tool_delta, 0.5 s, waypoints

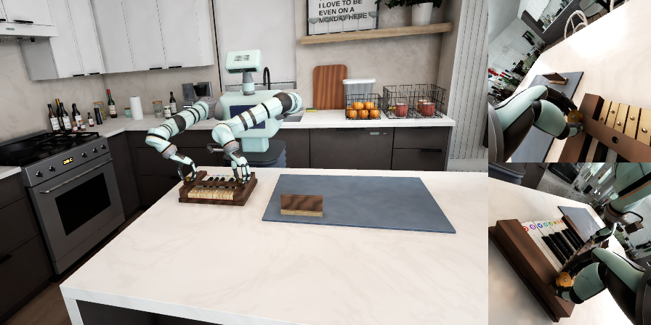R -266 455 1181, 0 100 0, 99 0 -12, 21, tips 13 21 104, 20 54 106, 5 54 105. L -47 455 1122, 0 100 0, -72 0 70, 21, tips 13 -22 105, 21 -56 106, 6 -56 105. Base. Camera 1450, -3 33 95, 100 8 0

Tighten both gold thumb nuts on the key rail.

R502500500501500576485t501511498i498493498m500495498 L500500500499500598484t501487496i499507499m500505499 B500500500
